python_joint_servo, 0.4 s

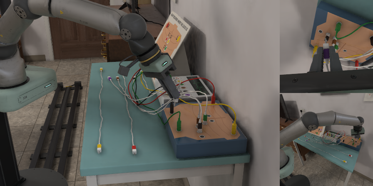R joints 25 55 33 54 -12 50 -63, 807 -85 182, 45 21 -87, -78 57 -27, 11. Torso joints 444. Base. Camera 1130 -918 567, -42 82 -39, 89 45 -3
arm.servo_j([0.443, 0.965, 0.570, 0.945, -0.206, 0.872, -1.098])
arm.gripper.move(0.011)
torso.move(0.444)
base.move(0.000, 0.000, 0.000)

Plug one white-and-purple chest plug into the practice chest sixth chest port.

arm.servo_j([0.440, 1.159, 0.652, 0.744, -0.018, 0.730, -0.922])
arm.gripper.move(0.000)
